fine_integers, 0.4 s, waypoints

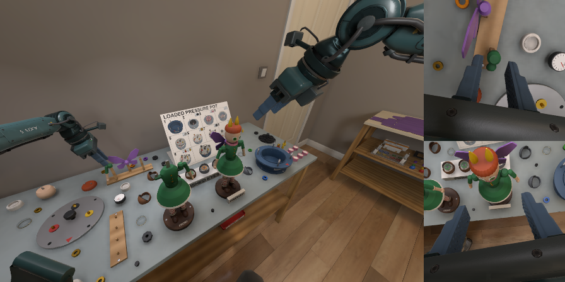R 495 -43 1152, 38 44 -81, 76 -65 0, 65. L 470 581 884, 20 -19 -96, -70 -71 -1, 28. Base. Camera 116 20 1288, 82 19 -54, 22 -97 0
49506,-4294,115239,-25135,-11688,-8056,6511,47012,58127,88376,27911,-11474,3930,2849,0,0,0

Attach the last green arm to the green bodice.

49528,-4216,115176,-25066,-11755,-8006,6511,47627,57500,84955,27935,-11628,3840,2849,8,10,-3
